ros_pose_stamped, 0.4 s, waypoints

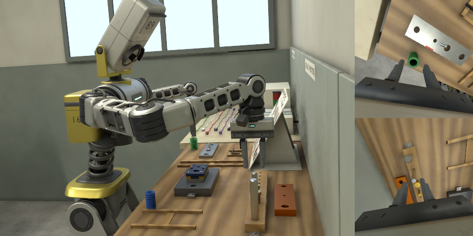R 505 -266 159, 0 0 -100, -100 1 0, 32. L 192 550 80, 0 0 -100, 26 -97 0, 50. Base. Camera 564 -1435 485, -21 96 -16, 98 21 -7
right_pose: {position: {x: 0.5052, y: -0.2659, z: 0.1587}, orientation: {x: -0.703, y: 0.711, z: -0.001, w: 0.001}}
right_gripper: {position: 0.0325}
left_pose: {position: {x: 0.1920, y: 0.5499, z: 0.0804}, orientation: {x: 0.992, y: 0.129, z: 0.000, w: 0.000}}
left_gripper: {position: 0.0499}
base: {forward: 0.0000, left: 0.0000, turn_left: 0.000}

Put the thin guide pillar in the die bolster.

right_pose: {position: {x: 0.5048, y: -0.2646, z: 0.0948}, orientation: {x: -0.703, y: 0.711, z: -0.002, w: 0.001}}
base: {forward: -0.0001, left: 0.0000, turn_left: 0.000}
